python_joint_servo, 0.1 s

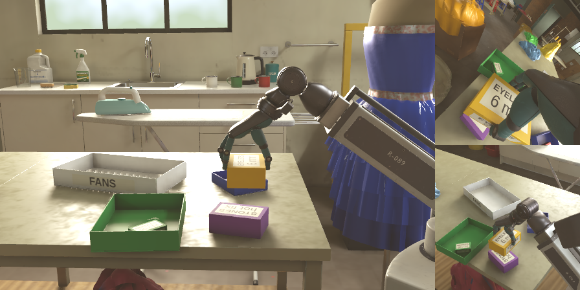R joints -40 125 15 3 -89 -3, 424 351 169, -1 0 -100, 72 70 -1, 85, tips 15 -7 122, 21 93 122, 4 93 123, -13 93 119, -28 100 99. Torso joints 383. Camera -355 1129 474, 73 -65 -23, -67 -75 -1
arm.servo_j([-0.700, 2.190, 0.015, 0.054, -1.550, -0.053])
arm.gripper.move(0.085)
arm.move_thumb(0.015, -0.007, 0.122)
arm.move_index(0.021, 0.093, 0.122)
arm.move_middle(0.004, 0.093, 0.123)
arm.move_ring(-0.013, 0.093, 0.119)
arm.move_little(-0.028, 0.100, 0.099)
torso.move(0.383)

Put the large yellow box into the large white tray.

arm.servo_j([-0.702, 2.184, 0.014, 0.053, -1.545, -0.052])
arm.gripper.move(0.070)
arm.move_thumb(0.017, 0.023, 0.122)
arm.move_index(0.021, 0.074, 0.123)
arm.move_middle(0.004, 0.090, 0.123)
arm.move_ring(-0.013, 0.090, 0.119)
torso.move(0.407)
